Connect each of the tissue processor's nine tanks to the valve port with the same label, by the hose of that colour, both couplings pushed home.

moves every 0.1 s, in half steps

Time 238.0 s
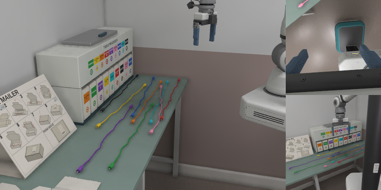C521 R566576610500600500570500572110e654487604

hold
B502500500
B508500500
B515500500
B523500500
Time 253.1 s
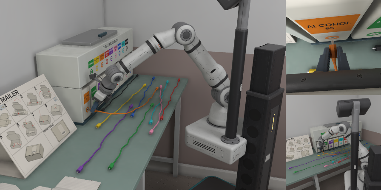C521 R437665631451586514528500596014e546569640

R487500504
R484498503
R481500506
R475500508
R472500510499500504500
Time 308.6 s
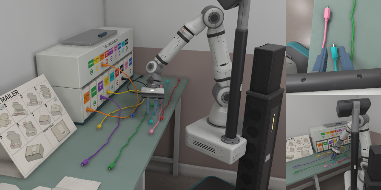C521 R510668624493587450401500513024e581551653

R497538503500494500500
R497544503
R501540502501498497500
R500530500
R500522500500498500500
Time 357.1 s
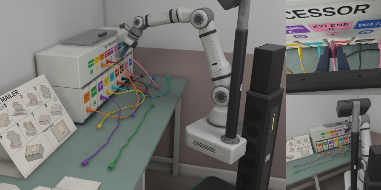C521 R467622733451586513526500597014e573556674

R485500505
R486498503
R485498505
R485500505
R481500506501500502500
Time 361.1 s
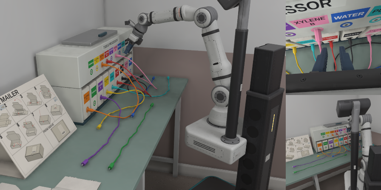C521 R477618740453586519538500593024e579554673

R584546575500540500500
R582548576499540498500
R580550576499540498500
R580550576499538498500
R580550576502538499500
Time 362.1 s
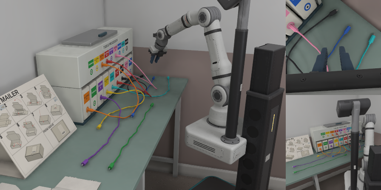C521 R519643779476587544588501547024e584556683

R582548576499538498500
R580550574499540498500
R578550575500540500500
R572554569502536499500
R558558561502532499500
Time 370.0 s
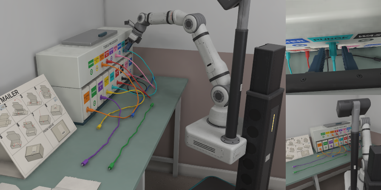C521 R473622768451586514527500596034e567565692

R500500500
R502498499
R508488497
R519476494
R537460490
R550454479
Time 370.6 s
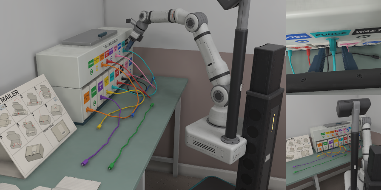C521 R477617767451586514527500596034e570563690

R557472451500494500500
R553498419500486500500
R536516395500476500500
R520522384499468498500
R511526380499466498500
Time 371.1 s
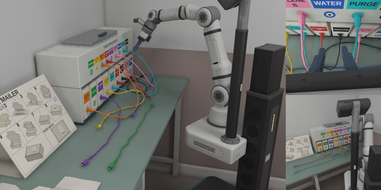C521 R487616746449586507512500599034e583554676

R509526381499466498500
R508524379499466498500
R506524380499466498500
R508526379498466501500
R508524379498466501500
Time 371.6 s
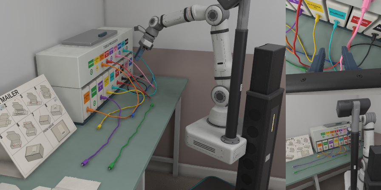C521 R489623715450586492483499598034e591550664

R508524379499464498500
R508524379499464498500
R509526381500466500500
R509524381498466501500
R509524381497466499500
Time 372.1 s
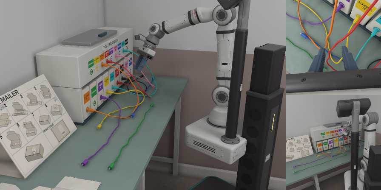C521 R492629684455586477454499589034e597549657

R507524382499466498500
R506526380500466500500
R507528382500466500500
R502540387500468500500
R496554400497470499500
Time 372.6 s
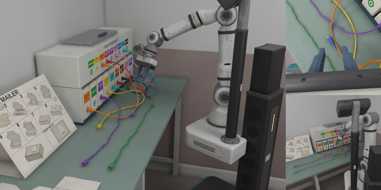C521 R493637654464587466430499571034e598549655

R485578431497478499500
R475598464
R472602491
R473594503
R479574507501500502500
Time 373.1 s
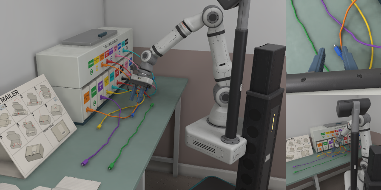C521 R488660645469587462423501564034e580552657

R485552505
R492526503
R498510501500500500500
hold
hold
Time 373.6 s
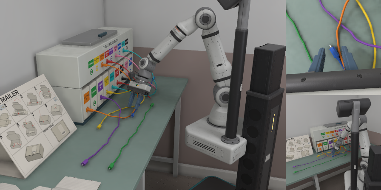C521 R486667645468587462423500564034e574554658

R498504482500498500500
R496512463500496500500
R494520449500494500500
R491526448
R493530460498496501500
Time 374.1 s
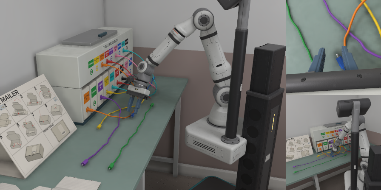C521 R485671636469587461421500561034e570555655

R497534478
R499530492
R499520498
R500510500
hold
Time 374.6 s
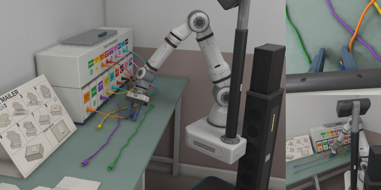C521 R485677633470587460420500560034e565557655

hold
hold
R496500508
R494502515
R497502522
R502500525
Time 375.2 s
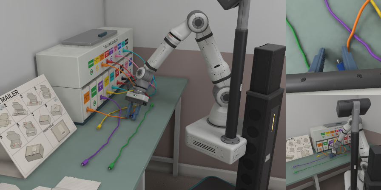C521 R484678636470586460420500561034e565557656

R504500526
R506500525
R506500525
R506500523
R506500523
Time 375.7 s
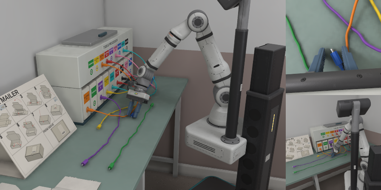C521 R485678642470586460420500560034e565557658

R504500520
R502500512
hold
R500500500
hold
R500500500500500500466
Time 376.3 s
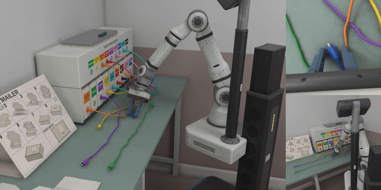C521 R486678645470586460420500560034e565557659

hold
hold
hold
hold
hold
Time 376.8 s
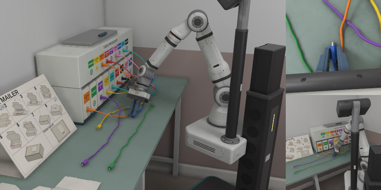C521 R486678645470586460420500560014e565557659

hold
hold
R503484501500502500500
R503466503500504500500
R511444513500508500500
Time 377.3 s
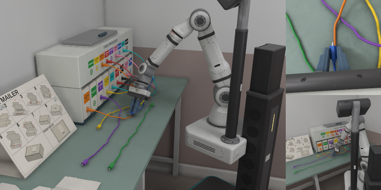C521 R487673646469586460422500562014e568556659

R522434528500514500500
R541432554500520500500
R558442573500522500500
R567456585499524498500
R568466591499524498500
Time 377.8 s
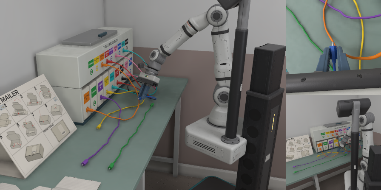C521 R499658662462586466434501575014e589550658

R569472593502524499500
R571474592502524499500
R572476594502524499500
R572476594500524500500
R572478594499524498500
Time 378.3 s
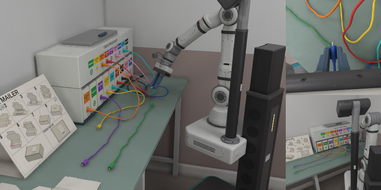C521 R517651685455586475452500588014e604549654

R570476595501524497500
R567474598502524499500
R561470600502524499500
R544464606500524500500
R521456607500524500500
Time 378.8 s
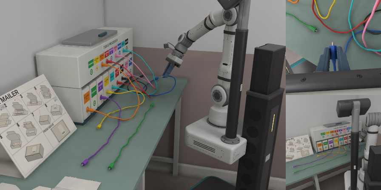C521 R531643711451586485471501596014e607549651

R488448601500526500500
R457444591500526500500
R429444577502524499500
R413446563500524500500
R406448553501524502500
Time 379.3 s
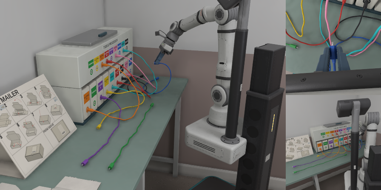C521 R517630731449586496493501600014e600549661

R402450548501524502500
R400454546501524502500
R400458546501524502500
R397466545501524502500
R394476544501524502500
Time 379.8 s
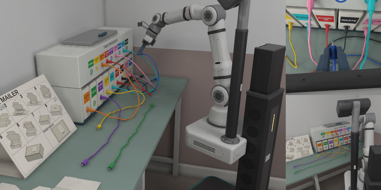C521 R491619743449586507514500599014e587552672

R401492538501522502500
R415504531501518502500
R436510522501512502500
R454510513500508500500
R477506506
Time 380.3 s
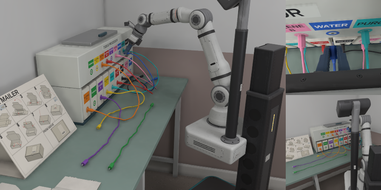C521 R473621749450586513526500597014e573558681

hold
R503498501501500502500
hold
hold
hold
R494500502
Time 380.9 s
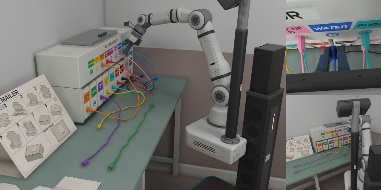C521 R472621750450585513526500597014e573558681

R487502504
R485502505
R487502504
R488500502
R486500503
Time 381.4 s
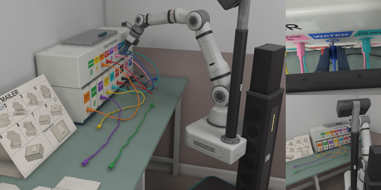C521 R469621751450585513526500597014e570560683

R484498503
R484500503
R479500505501500504500
R475500506
R471500508
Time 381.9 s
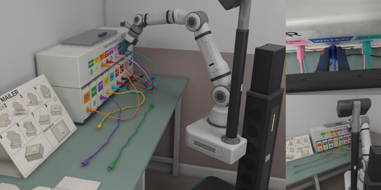C521 R467621751451586513526500597014e567561684

R467502509
R467502509503500508500
hold
hold
R486500503
R496500501502500506500
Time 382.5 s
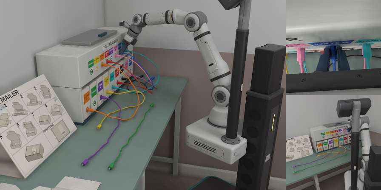C521 R466621751451586513526500597014e567562685

R500500500
R502500499
R504498499
hold
hold
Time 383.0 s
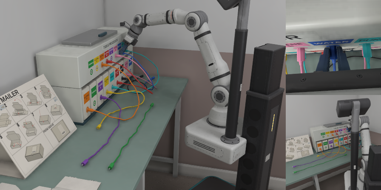C521 R466621751449585513526500597014e568561684

R502498499500500500500
hold
hold
hold
R502498499500500500510
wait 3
R502496499
